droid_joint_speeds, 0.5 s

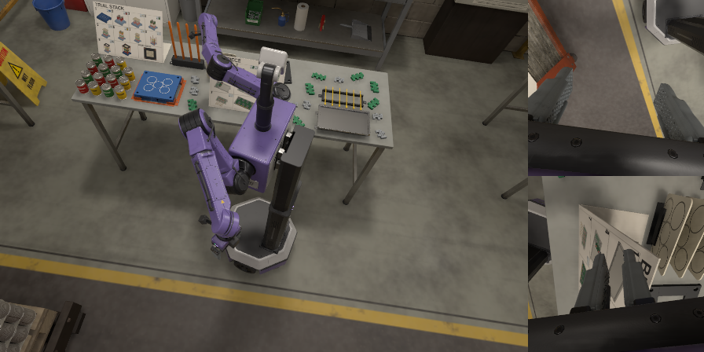R joints 115 -17 -72 82 96 -102 120, 523 -461 280, -1 0 -100, 54 -84 -1, 19. L joints 148 -8 -123 136 48 -84 53, -7 473 355, 0 0 -100, -29 -96 0, 94. Torso joints 829. Base. Camera -201 816 1525, 13 -49 -86, -93 -37 7

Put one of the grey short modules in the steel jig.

[-0.33, 0.11, 0.13, -0.40, 0.04, 0.25, 0.41, 0.80, 0.00, 0.00, 0.00, 0.00, 0.00, 0.00, 0.00, 0.00, -0.001, 0.000, 0.000, 0.000]
